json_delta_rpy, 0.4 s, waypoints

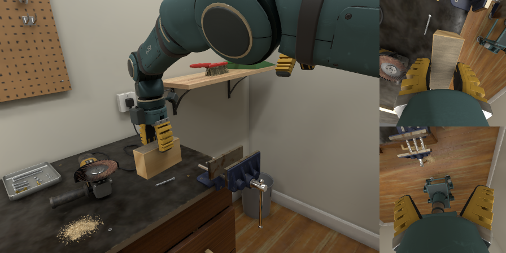R 530 -134 1138, 0 0 -100, 0 -100 0, 87. L 735 178 994, 0 0 -100, -99 -10 0, 42. Camera 242 464 1225, 73 -60 -32, -65 -75 -9

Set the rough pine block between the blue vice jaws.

{"right": {"position": {"x": -3.9, "y": 6.0, "z": -18.6}, "rotation": {"roll": 3.5, "pitch": -1.9, "yaw": 0.7}, "grip": 0.54}, "left": {"position": {"x": -4.7, "y": -9.0, "z": 1.7}, "rotation": {"roll": 0.0, "pitch": 0.0, "yaw": -0.3}, "grip": 0.38}}
